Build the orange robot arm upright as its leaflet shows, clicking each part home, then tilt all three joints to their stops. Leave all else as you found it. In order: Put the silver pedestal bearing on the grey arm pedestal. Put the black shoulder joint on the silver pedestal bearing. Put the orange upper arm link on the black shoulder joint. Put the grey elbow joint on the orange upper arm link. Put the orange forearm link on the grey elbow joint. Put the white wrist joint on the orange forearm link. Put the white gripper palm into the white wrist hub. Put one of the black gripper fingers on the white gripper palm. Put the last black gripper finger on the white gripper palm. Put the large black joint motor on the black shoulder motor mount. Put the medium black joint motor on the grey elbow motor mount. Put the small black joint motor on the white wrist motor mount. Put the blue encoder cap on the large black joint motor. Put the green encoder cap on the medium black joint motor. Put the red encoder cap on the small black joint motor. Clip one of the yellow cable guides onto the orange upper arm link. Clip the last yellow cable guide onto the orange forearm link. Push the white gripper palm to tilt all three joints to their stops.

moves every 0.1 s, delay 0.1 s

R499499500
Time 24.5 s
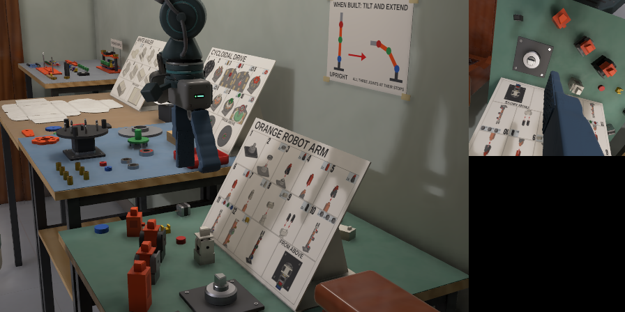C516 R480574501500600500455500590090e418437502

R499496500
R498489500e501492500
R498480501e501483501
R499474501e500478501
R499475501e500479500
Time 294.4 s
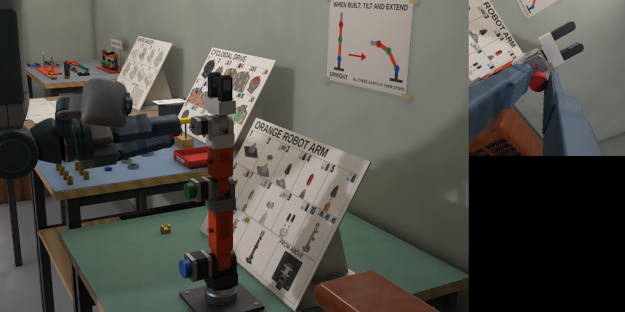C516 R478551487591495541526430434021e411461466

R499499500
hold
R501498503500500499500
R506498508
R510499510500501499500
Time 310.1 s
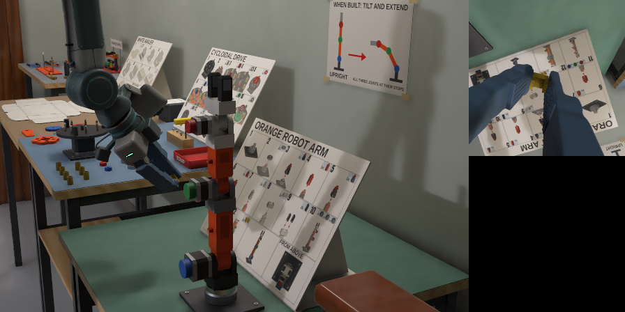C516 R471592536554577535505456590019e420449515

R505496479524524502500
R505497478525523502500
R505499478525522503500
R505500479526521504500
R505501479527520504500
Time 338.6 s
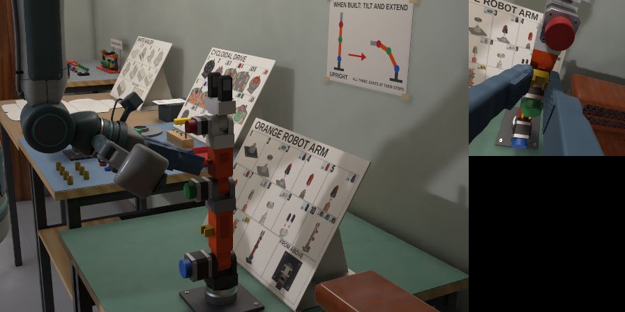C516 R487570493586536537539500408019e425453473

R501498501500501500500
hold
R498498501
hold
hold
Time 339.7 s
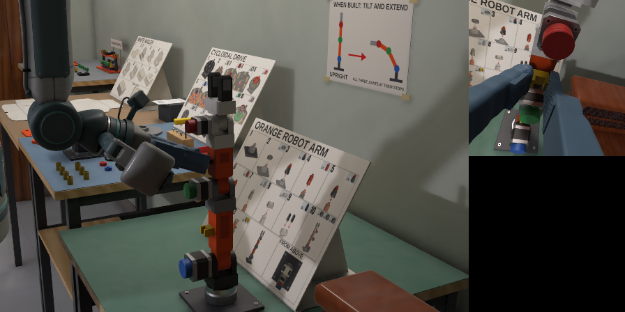C516 R489570493586536536538500408019e426452475

R501499502
hold
R501499502499499499500
hold
R502499502500500500500
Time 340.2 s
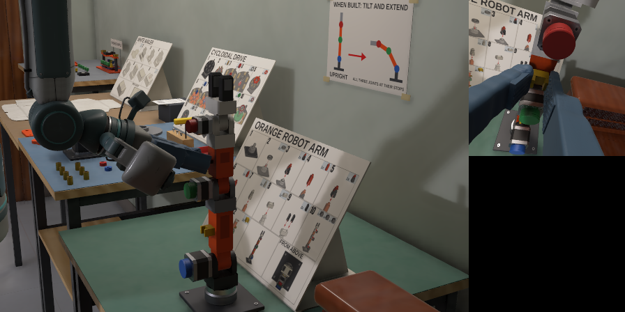C516 R489570493586536536539499408019e426453475

R501499502
R501499503
R501498502
R502498501
R502499501
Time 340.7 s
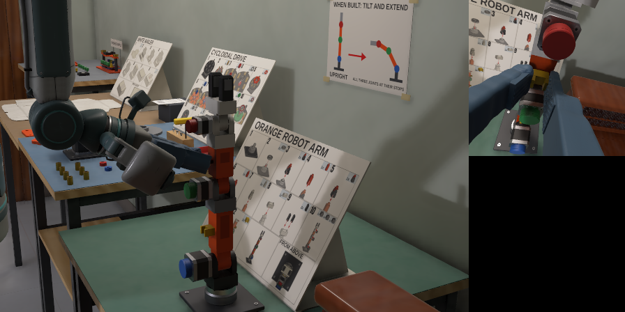C516 R489570493586536536539500408019e426452475

R502500501
R501500502
hold
R501500502
R501500503
R501499503
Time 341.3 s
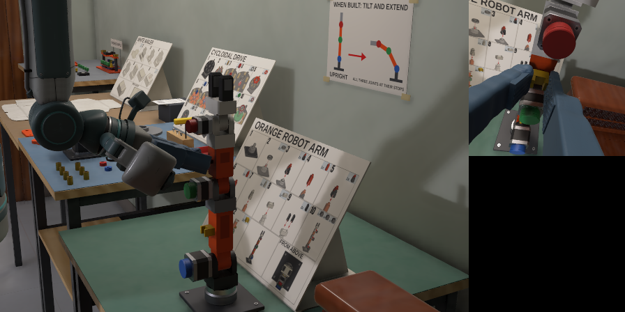C516 R489570493586536536539500408019e426453475

hold
R499497501
hold
R501498502
R502498502
R503498502
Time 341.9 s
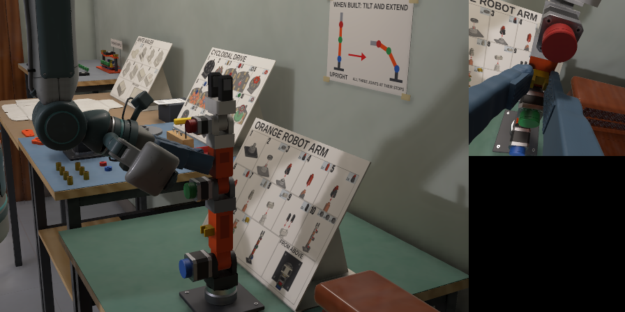C516 R490570494586536536539499408019e427453476

R503498502
R503498503
R504498503499500500500
R505499503
hold
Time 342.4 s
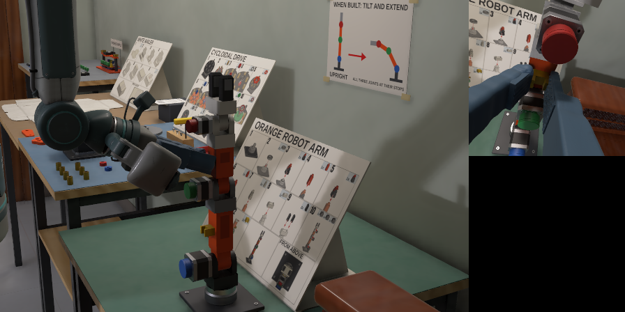C516 R491570494586536536538500408019e427453477

R505499504
R506499504500500499500
hold
hold
R500499501500500500500
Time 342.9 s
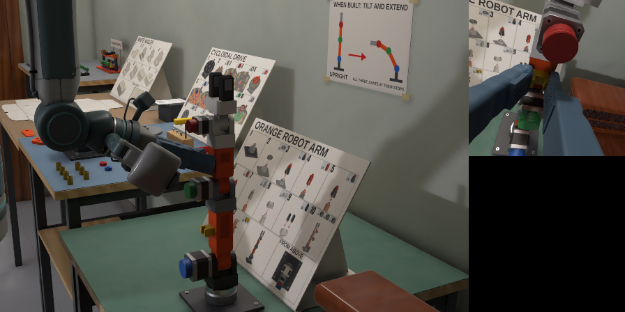C516 R491570494586536536538500408019e428453476

hold
hold
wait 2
R499499501
R497499500
hold
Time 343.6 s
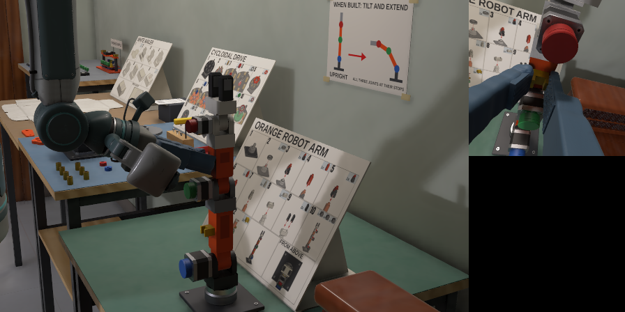C516 R491570494586535536538500408019e427453476

hold
hold
R498499500500500500513
hold
hold
hold
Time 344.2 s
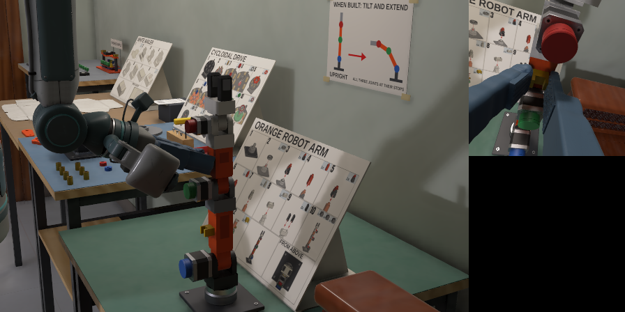C516 R491570494587535536538500408027e427454475

hold
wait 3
R499498499
R500498497
hold
hold
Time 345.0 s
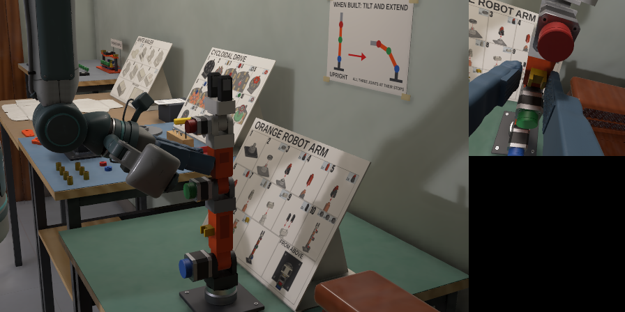C516 R491570493586535536538500408032e427453475

R499499500
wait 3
R490497497
R482494492
R480491484504501501500
R483490477511501503500
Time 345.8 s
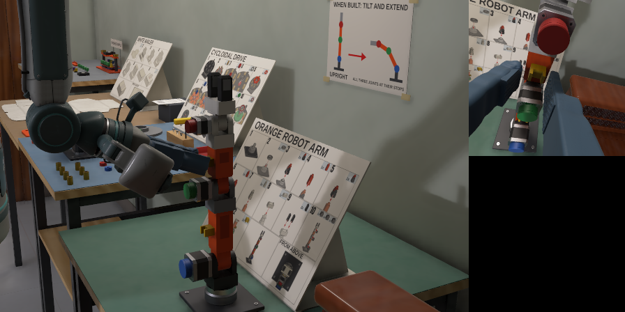C516 R487570491586535536538500408032e425453473

R490489468520502505500
R497487462526503507500
R502485461530503509500
R504485464531503510500
R505485468531503512500
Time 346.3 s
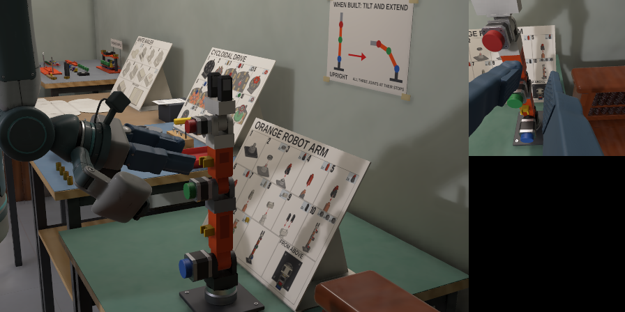C516 R484564474585529544532538413032e414453460

R506484474531502512500
R508484482532501513500
R510485489532500514500
R512484497531500515500
R514484505530499515500
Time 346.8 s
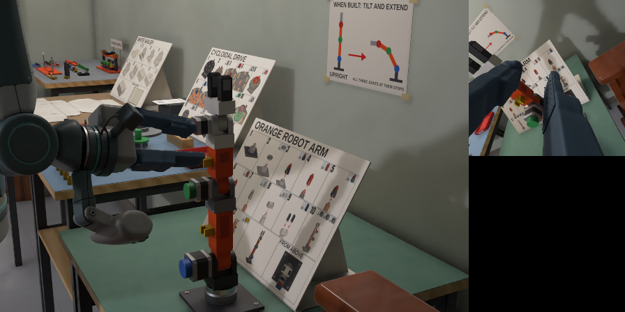C516 R488556462580519557515585450032e412457454

R515484513530498516500
R517484520530498517500
R518484526529497517500
R518485530527496517500
R517487529524496515500
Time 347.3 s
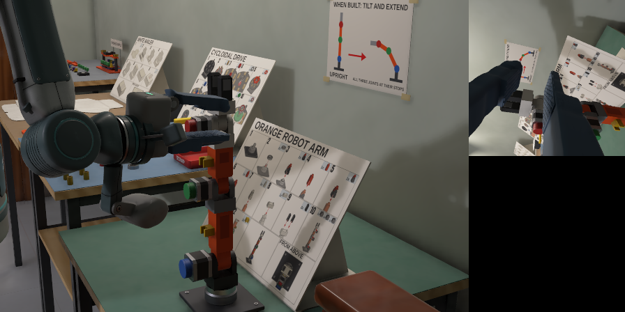C516 R497549469574508567486599503032e418460457

R514489526520497513500
R510491520515497510500
R506493514510498507500
R502496507505499503500
hold
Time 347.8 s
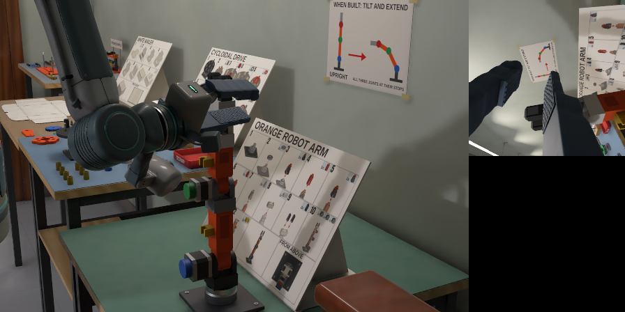C516 R505544481569501573464587533032e424461464

hold
hold
hold
R494498509500500500468
R490498516
R489498519500500499500
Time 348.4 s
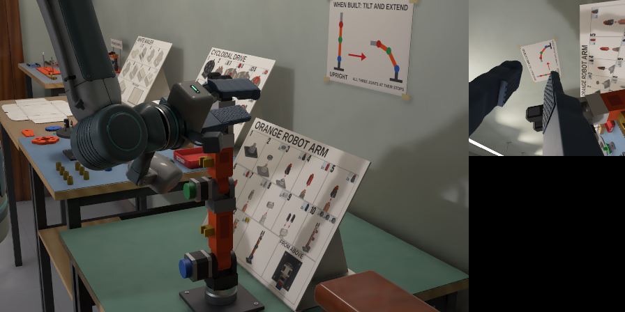C516 R504544483568501573463587534032e424461464

R489498518499500499500
R490497517498499498500
R490496517497499498500
R489498518496499498500
R487499521494500497500
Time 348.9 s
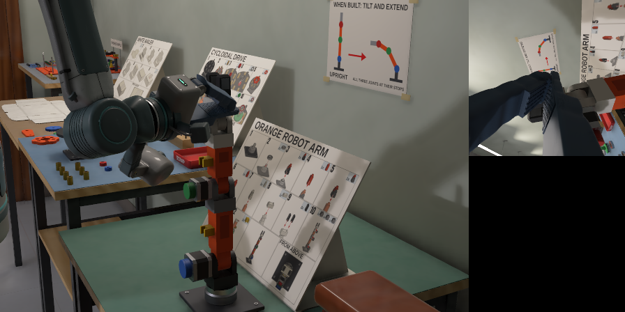C516 R500543492568501573465588532000e424456468

R486500525493500497500
R485501527493500497500
R485502528493499496500
R484503528493499497500
R484504527494500497500
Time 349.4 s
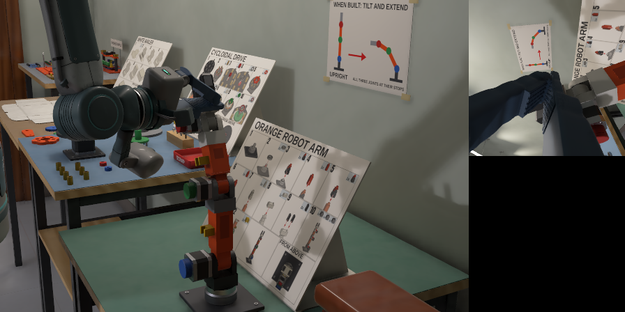C516 R493544505569505572471593521000e424451474

R484505527495500497500
R485508527495499497500
R486509527494499498500
R485511526494499498500
R485512526495500497500
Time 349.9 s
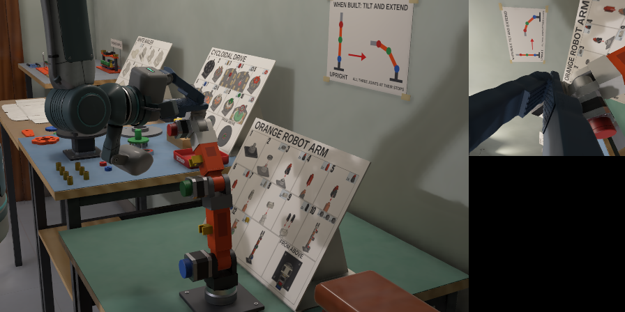C516 R486547519569509572475596511000e426449481

R486514525495500497500
R486515524495500498500
R486515523494500498500
R486516524494500498500
R487517524495499497500
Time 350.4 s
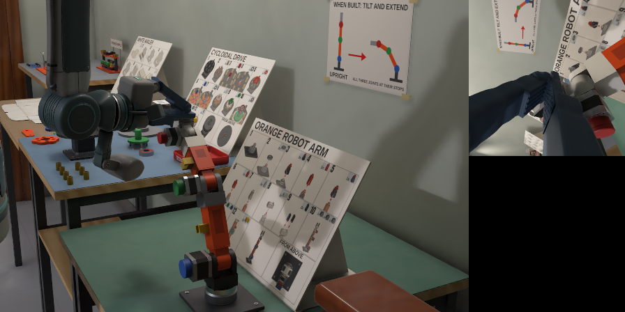C516 R479555532570513570480598502000e432452487

R487517522495499497500
R488518520495500498500
R488518519495500498500
R490516516496500498500
R492513512497500498500
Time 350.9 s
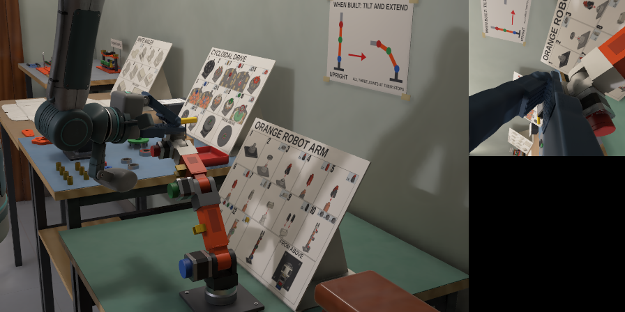C516 R474565543570516569485599492000e440461495

R495507507498500499500
hold
hold
hold
R499500501
R498501503
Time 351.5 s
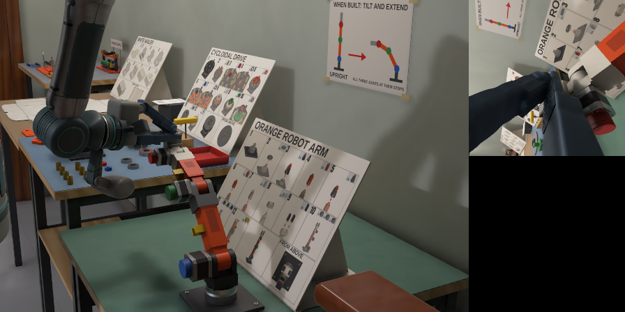C516 R472569546571517569486598489000e443465497

R497503504
R496503504
R497503504
R497503504
R499499500
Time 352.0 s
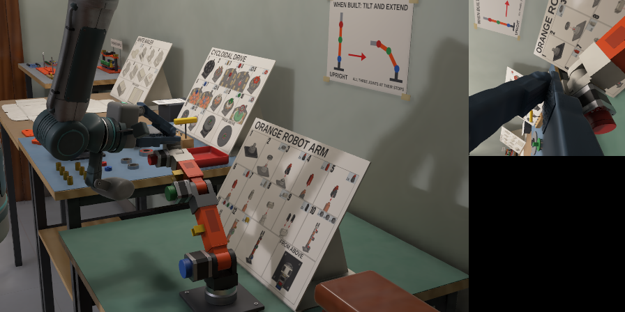C516 R471570548571517569487599489000e444467499

hold
hold
hold
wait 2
R498497501500500500540
R498489501500500500540
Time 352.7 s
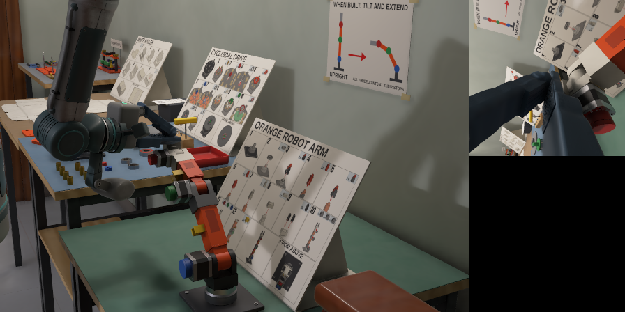C516 R471570547571517569486598489000e444467499

R498480501500500499540
R499472500500500499540
R499467500500500500539
R499463500
R498462501
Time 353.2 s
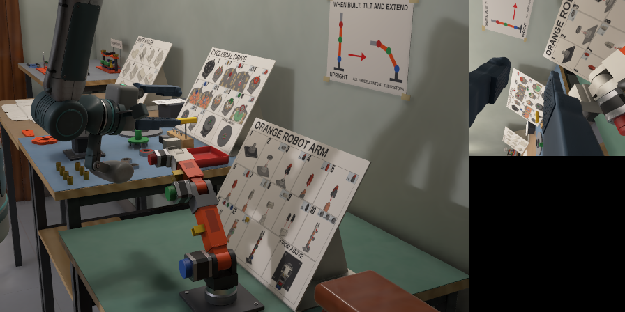C516 R471560547571517569486598489055e439455500

R499463501
R499466501
R499474500
R499482500
R499490500
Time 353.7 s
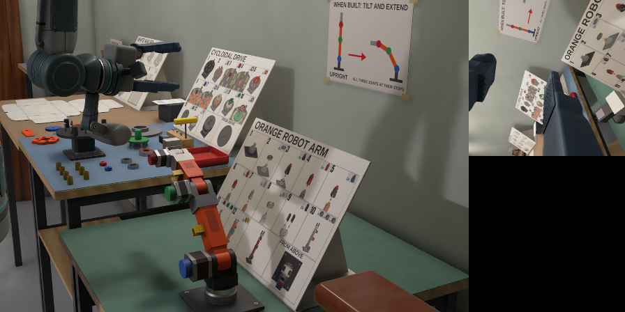C516 R471543548571518569486598489061e425437503

hold
hold
hold
hold
hold
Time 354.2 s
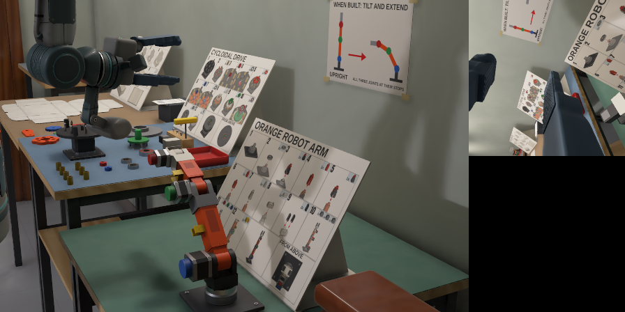C516 R471540548571517569486598489061e423435504

hold
hold
hold
hold
hold
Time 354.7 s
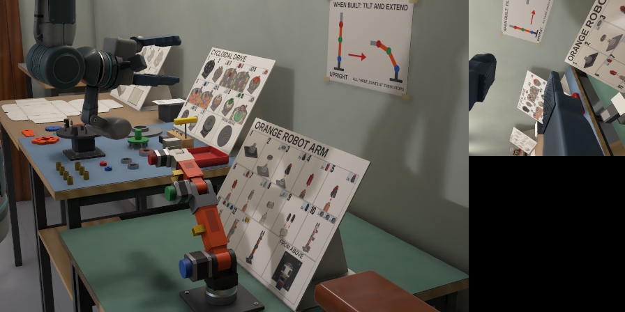C516 R471540548571517569486598489061e423435504

done
